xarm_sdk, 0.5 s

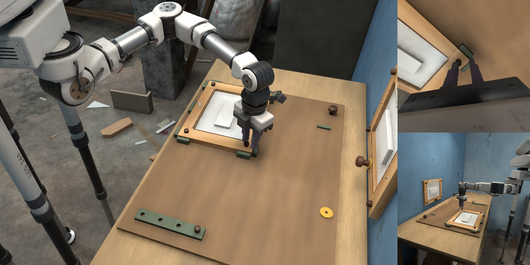R 724 34 904, 0 0 -100, 68 -74 0, 26. Base. Camera 652 -685 1594, -8 73 -68, 100 9 -2
arm.set_servo_cartesian([723.9, 34.1, 904.3, 179.9, 0.0, 42.5])
arm.set_gripper_position(203)
base.move(0.0, 0.0, 0.0)

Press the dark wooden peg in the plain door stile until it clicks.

arm.set_servo_cartesian([726.4, 31.8, 888.4, 179.8, 0.0, 42.6])
base.move(0.0, 0.1, 0.0)
